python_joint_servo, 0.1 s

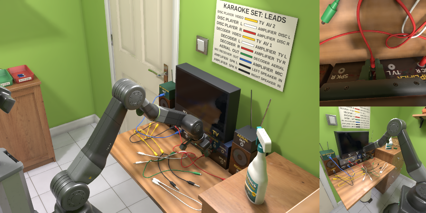R joints 12 49 72 -2 35 4, 701 -204 839, 40 -10 -91, 25 97 0, 11. Torso joints 365. Base. Camera -393 -850 1822, 66 57 -49, 65 -76 -1
arm.servo_j([0.206, 0.847, 1.256, -0.031, 0.610, 0.070])
arm.gripper.move(0.011)
torso.move(0.365)
base.move(0.000, 0.000, 0.000)

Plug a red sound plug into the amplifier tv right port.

arm.servo_j([0.206, 0.852, 1.247, -0.032, 0.611, 0.072])
arm.gripper.move(0.000)
